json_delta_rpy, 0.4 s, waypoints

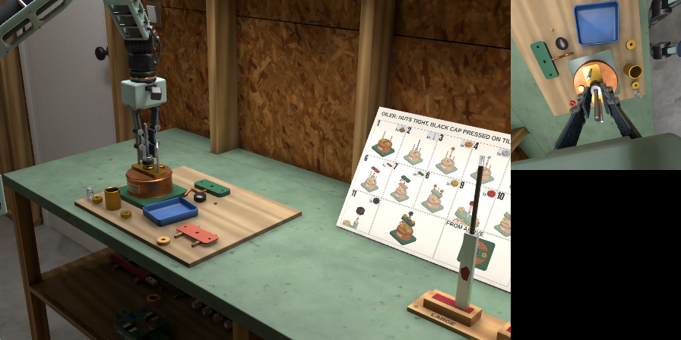R 555 102 136, -1 1 -100, -100 0 1, 22. Base. Camera -305 -1131 650, 66 66 -36, 70 -71 0

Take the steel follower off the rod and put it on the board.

{"arm": {"position": {"x": 0.0, "y": 0.0, "z": 2.0}, "rotation": {"roll": -0.1, "pitch": -0.1, "yaw": 0.4}, "grip": 0.00}, "base": {"forward": 0.0, "left": -0.2, "turn_left": 0.0}}
